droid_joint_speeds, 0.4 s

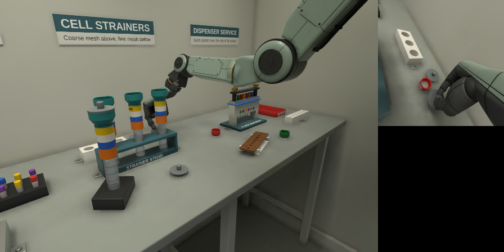R joints -30 31 63 21 -62 -36, 626 411 49, 0 0 -100, 48 88 0, 0, tips 20 43 148, 22 70 150, 9 54 76, -13 51 68. Torso joints 712. Base. Camera -181 452 320, 92 -20 -33, -22 -98 -3

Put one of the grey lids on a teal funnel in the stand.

[0.07, -0.04, 0.68, -0.03, -0.66, 0.14, 1.00, 0.000, 0.000, 0.000, 0.000, 0.000, 0.000, 0.000, 0.000, 0.000, 0.000, 0.000, 0.000, 0.000, 0.000, 0.000, 0.000]
